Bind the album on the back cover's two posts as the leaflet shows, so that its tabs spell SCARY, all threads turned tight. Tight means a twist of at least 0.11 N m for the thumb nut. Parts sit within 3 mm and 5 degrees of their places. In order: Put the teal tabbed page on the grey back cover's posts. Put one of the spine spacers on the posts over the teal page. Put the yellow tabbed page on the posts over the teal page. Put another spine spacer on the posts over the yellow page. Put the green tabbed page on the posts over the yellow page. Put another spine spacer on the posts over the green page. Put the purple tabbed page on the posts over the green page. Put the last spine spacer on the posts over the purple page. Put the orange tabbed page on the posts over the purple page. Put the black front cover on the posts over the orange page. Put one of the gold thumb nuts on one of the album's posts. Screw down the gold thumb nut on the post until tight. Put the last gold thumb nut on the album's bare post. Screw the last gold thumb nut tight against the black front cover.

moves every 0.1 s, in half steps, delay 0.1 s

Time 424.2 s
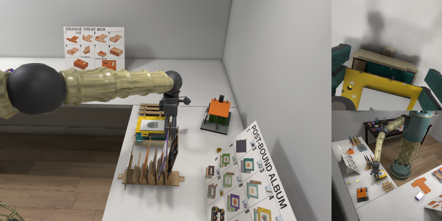C539 R506674433500600501495501400109e430572350

R500504500
R498506501
R498506501
R498506501
hold
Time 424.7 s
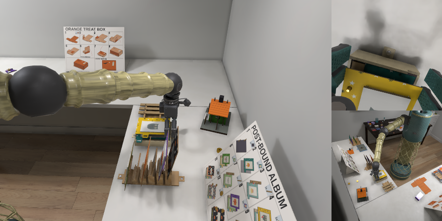C539 R506676433500600501495501400109e430573351

R498502501
R497502500
R497504500
R500506500
R500508500
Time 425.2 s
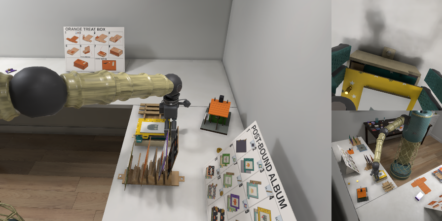C539 R506677433500600501495501400109e430574351

R498510501
R498510501
R498510501
R500508500
R500506500
